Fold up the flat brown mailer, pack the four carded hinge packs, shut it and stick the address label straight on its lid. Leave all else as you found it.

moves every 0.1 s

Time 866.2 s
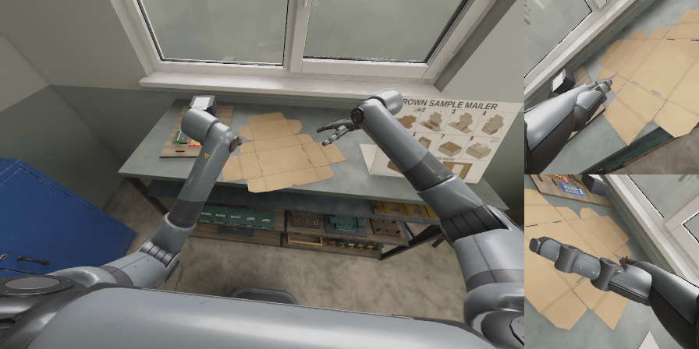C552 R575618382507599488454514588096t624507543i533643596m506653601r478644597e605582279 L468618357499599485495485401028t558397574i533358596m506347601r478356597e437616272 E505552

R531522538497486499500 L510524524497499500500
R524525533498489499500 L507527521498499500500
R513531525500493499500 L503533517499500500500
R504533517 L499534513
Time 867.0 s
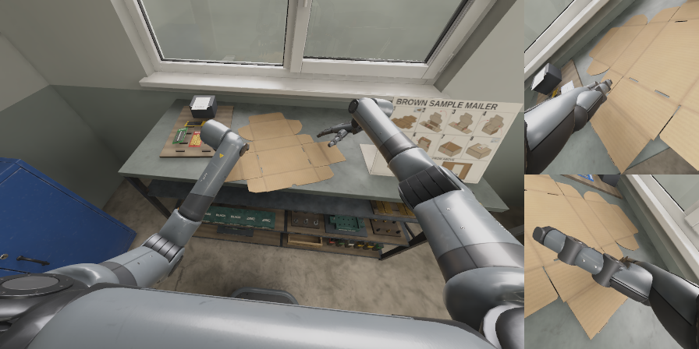C552 R583634396510599486442517580096t625510537i533643596m506653601r478644597e587574297 L471635367499598482496482402028t558397574i533358596m506347601r478356597e439615275 E505552

R500500500500500500500
R500501500
R500507499 L499507499
R500518497 L499518497
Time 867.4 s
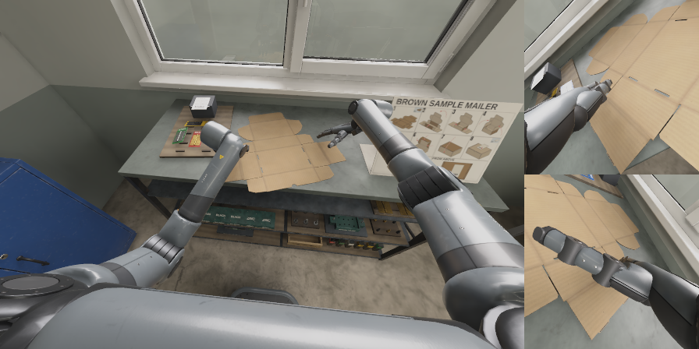C552 R584636396510599486443517580096t625510537i533643596m506653601r478644597e587575297 L471637367499598482496482402028t558397574i533358596m506347601r478356597e439615274 E505552

R500523496 L500524497
R500521497 L501522497
R501513494501501500500 L501514495
R501506487501502500500 L500506492500501500500m500500501
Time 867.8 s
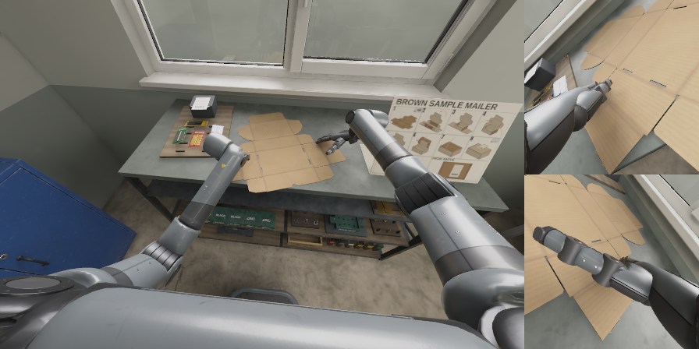C552 R584643394510599488443516581096t625510537i533643596m506655599r478644597e587578295 L471645365499598483496483402029t558397574i533357596m506345598r478356597e439617270 E505552

R501504479499503499500m500498503 L499503490499503500500m500501502
R500502474499504499500m500495507 L498502491499505500500i500501501
R499502470499505500500i500499501m500492509 L497501492499505500500i500501502
R498502469498505500500m500490511 L496501491499506500500
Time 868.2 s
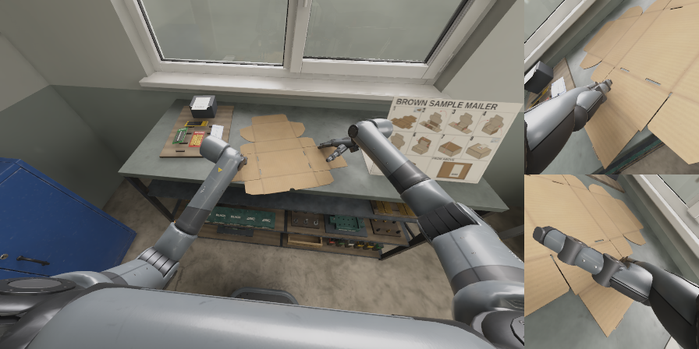C552 R583643383509599488449515585096t625510537i533643596m506654600r478644597e599586283 L470645362498599483489483402030t558397574i533357597m506344598r478356597e437618267 E505552

R497502469498505500500m500494507 L496501491499506500500m500503504
R497503469498505500500m500494507e519507472 L496502492498505500500m500504505
R498504468497505499500m500495505 L496502492498505500500i500500499
R498503469497505499500m500498503 L496502492498506500500
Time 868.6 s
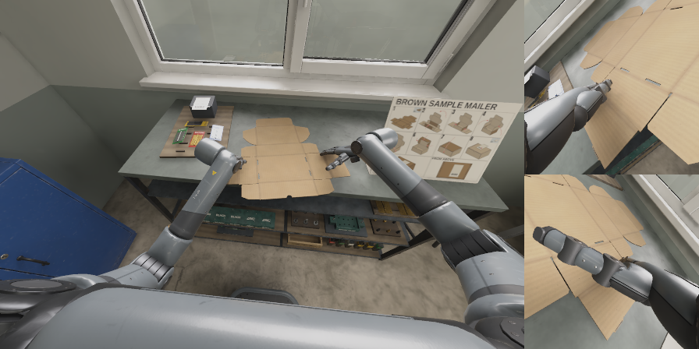C552 R582643371508599487455515588096t625510537i533642597m506654601r478644597e607590270 L468645359497599484481483403030t558397574i533357597m506344598r478356597e434618264 E505552

R498503469497505500500m500499500 L496502492498506500500m500505505
R498502469498505500500m500499500 L496502492498505500500
R498502469498505500500m500500499 L496502492499505500500i500500501m500506506
R498502469498505500500m500497504 L495502491499506500500m500507508
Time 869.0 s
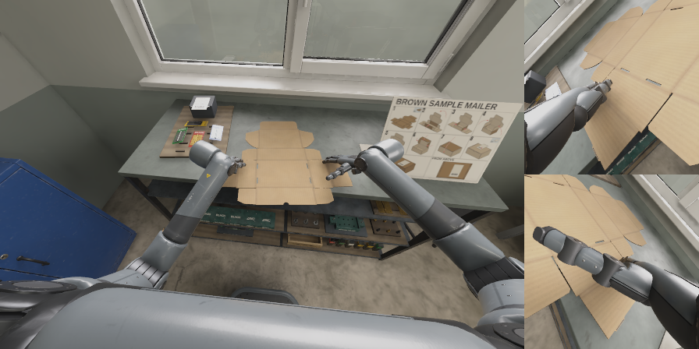C552 R581644358506599487462515591096t625510537i533642596m506656598r478644597e612592258 L466645356496599485474484405029t558397574i533357596m506346599r478356597e431619261 E505552

R497501470498505499500i500501500m500495507 L495501491498506500500m500506507
R497501470498505499500m500494508 L496502491498505501500m500507507
R498501473498505500500m500491510 L496502493498505501500m500507507
R498502477498504500500m500490510 L497502494498504500500m500507508
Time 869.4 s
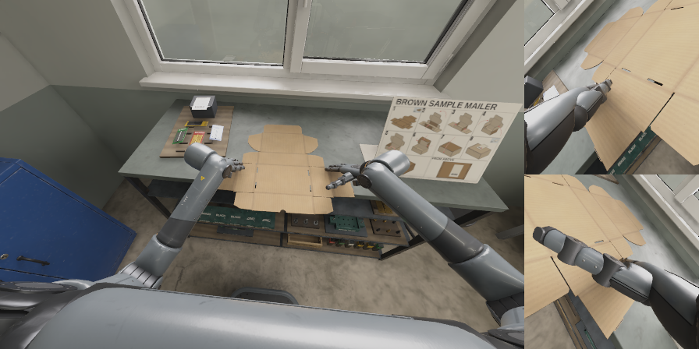C552 R581643347505599486469515594096t625510537i533643596m506654601r478644597e616592247 L465644353494599485467484407028t558397574i533357597m506347601r478356597e429619259 E505552

R499502482498503500500i500501498m500491509 L498503494497503500500m500507508
R498503484498502500500m500492509 L499503495497503501500m500507508
R499498489497502499500i500502497m500493507 L499497497m500507507
R500487496i500503496m500494506 L500486500
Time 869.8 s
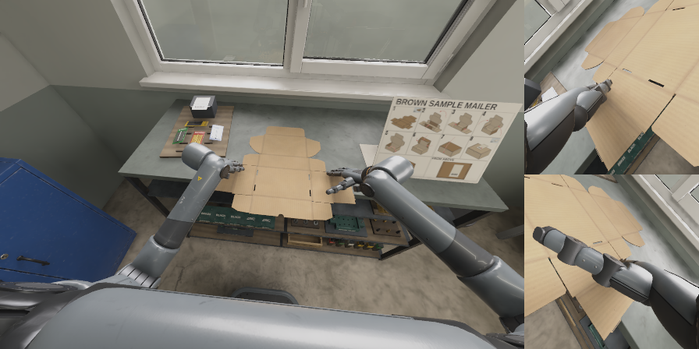C552 R580642342505599486472515595096t625510537i533642597m506649606r478644597e617592242 L464643351494599484464483408027t558397574i533357597m506350604r478356597e428618258 E505552

R489484494500499500500i501504495m500498502 L494485513501505498500
R469491483505497502500m500504496 L484495531508513494500m500499499
R453499472507496503500i500502497m500506494 L475505541512518492500m500495496
R447501467509496503500i500499500 L471508544513520491500m500495495
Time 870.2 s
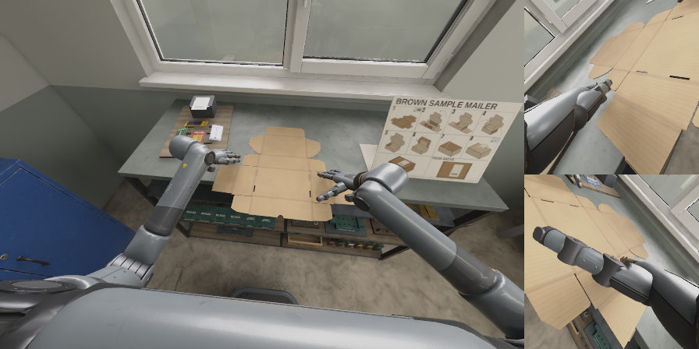C552 R566639333503600493468507594096t625510537i534646593m506651603r478644597e617593236 L457642365500600496445497416027t558397574i533357597m506349604r478356597e424616263 E505552

R448501469509496503500i500499502m500502497 L475510544514519490500m500496496
R449503471509495504500i500498503 L481513544514518488500
R448506475508495504500 L489516542514517487500
R447509480507494503500i500498502 L496519539514517486500
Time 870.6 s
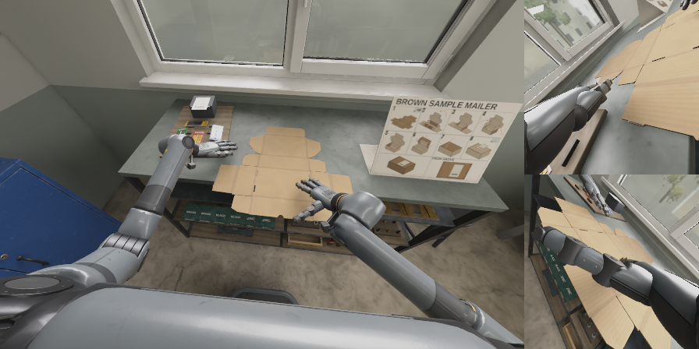C552 R544640322498600507462493592096t625510537i533644596m506652601r478644597e610601226 L451648383519597514426523436028t558397574i533357597m506347601r478356597e420610274 E505552

R445511486507494503500i500500499 L500516529511513489500
R445514491507493504500i500501499 L501508515506506494500
R444516493506493504500i500500499
R445516493506493503500i500499501
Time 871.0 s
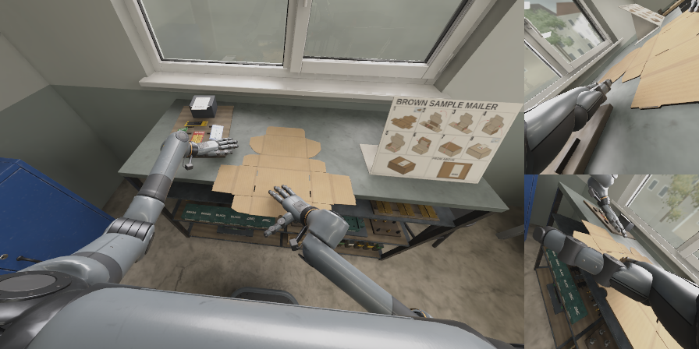C552 R519646318492598516453482587096t625510537i533643596m506653601r478644597e598611224 L452651389528594519424534445028t558397574i533357597m506347601r478356597e422605282 E505552

R457512495505495502500
R479506498502497502500
R495502500
hold
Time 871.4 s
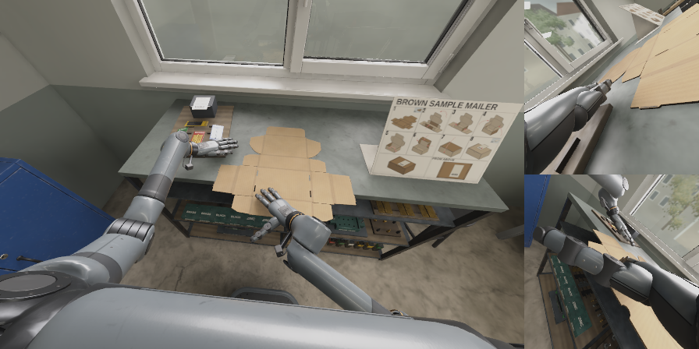C552 R511649317490598518450479584096t625510537i533643596m506653601r478644597e592615225 L452651389528594519424534445028t558397574i533357597m506347601r478356597e422606281 E505552

hold
hold
R501507499 L505501499
R502514497 L510502498500501500500
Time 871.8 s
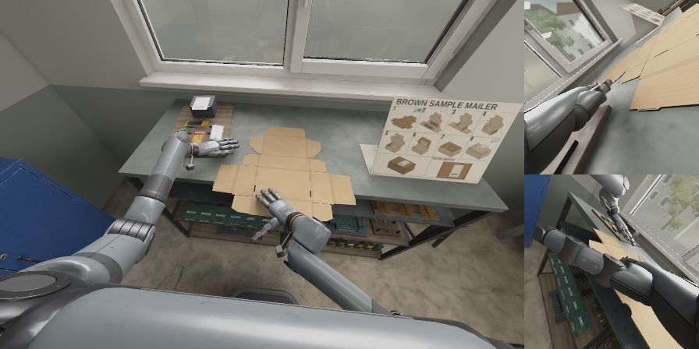C552 R512651317489598518450479584096t625510537i533643596m506653601r478644597e592615224 L454652389528594519424534445028t558397574i533357597m506347601r478356597e423606281 E505552

R502515497500501500500 L511503499
R501512498 L509503500500501500500
R500512500m500498504r500500501 L507504501
R500512500m500496505r500498504 L506504502500501500500
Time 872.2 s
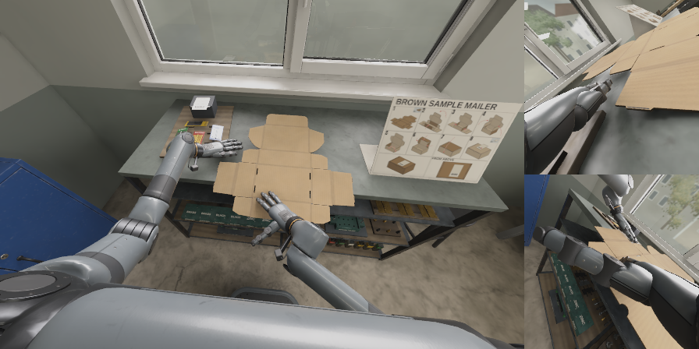C552 R512656316489598519451478584096t625510537i533643596m506655600r478646595e591615222 L457653389528594519423534446028t558397574i533357597m506347601r478356597e424606282 E505552

Rm500496506r500496505 L504502502
R501503500m500494506r501495506
Rm500498502r500501498
Rm500501498r500504495
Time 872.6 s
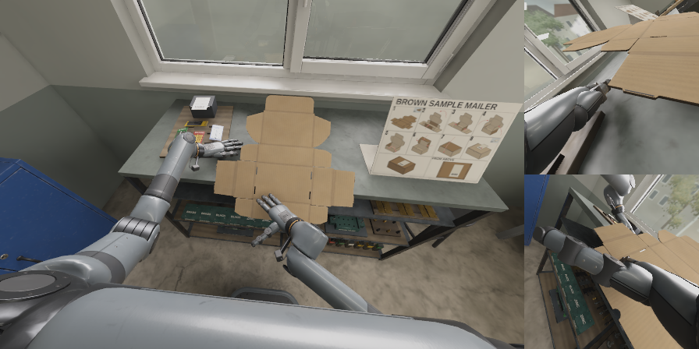C552 R512657316489598519451478584096t625510537i533643596m506649606r478641601e590615222 L458653389528594519422534447028t558397574i533357597m506347601r478356597e425606283 E505552

R500501500m500504496r500504495
Rr500504495
Rm500502498r500504495
L502501501
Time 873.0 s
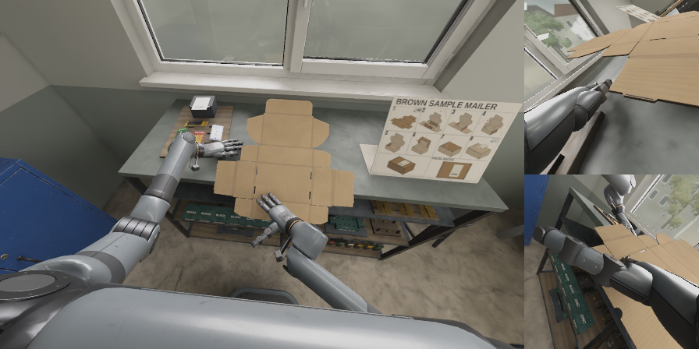C552 R512657316489598519451478584096t625510537i533643596m506653602r478645596e590615222 L458653389528594519422534447028t558397574i533357597m506347601r478356597e425606283 E505552

Rr500504495 L511502503500501500500
Rm500500499r500504495 L521503505500502500500
Rm500501498r500503495 L528503506500503500500
Rr500501499 L531503507500503500500
